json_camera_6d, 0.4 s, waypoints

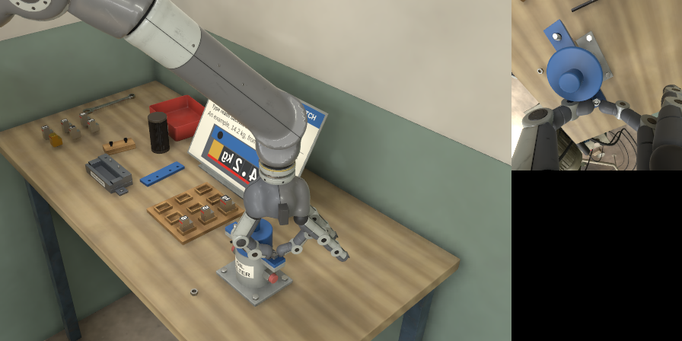R 35 153 1054, 0 83 56, 99 -9 14, 6, tips 0 -16 158, 30 115 165, 0 13 160, -30 119 162. Base. Camera 818, 0 -83 -56
{"arm": {"position": [0.035, 0.153, 1.054], "rotation": [-0.169, -0.552, 0.817, 0.986, -0.092, 0.142], "gripper": 0.006, "thumb": [0.000, -0.016, 0.158], "index": [0.030, 0.115, 0.165], "middle": [0.000, 0.013, 0.160], "ring": [-0.030, 0.119, 0.162]}, "base": [0.000, 0.000, 0.000]}

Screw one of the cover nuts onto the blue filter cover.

{"arm": {"position": [0.035, 0.152, 1.056], "rotation": [-0.832, -0.313, 0.457, 0.554, -0.462, 0.692], "gripper": 0.001, "thumb": [0.000, -0.012, 0.157], "index": [0.030, 0.124, 0.157], "middle": [0.000, 0.011, 0.160], "ring": [-0.030, 0.125, 0.157]}, "base": [0.000, 0.000, 0.000]}
